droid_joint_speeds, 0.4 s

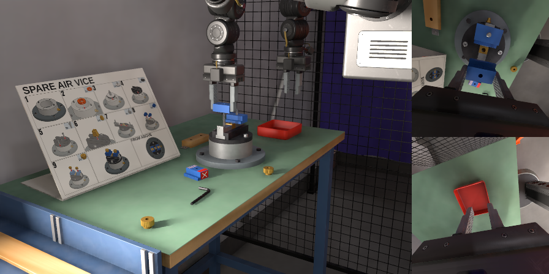R joints 106 50 -121 121 -69 0 75, 438 -342 161, 0 0 -100, -99 12 0, 32. L joints 100 3 -110 93 -70 9 87, 501 36 168, 0 0 -100, -100 4 0, 55. Torso joints 837. Base. Camera -113 1111 427, 51 -81 -27, -85 -53 -2

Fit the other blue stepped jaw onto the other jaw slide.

[0.00, 0.00, 0.00, 0.00, 0.00, 0.00, 0.00, 0.71, -0.05, -0.01, -0.02, -0.02, 0.02, -0.04, -0.02, 0.63, 0.000, 0.000, 0.000, 0.000]
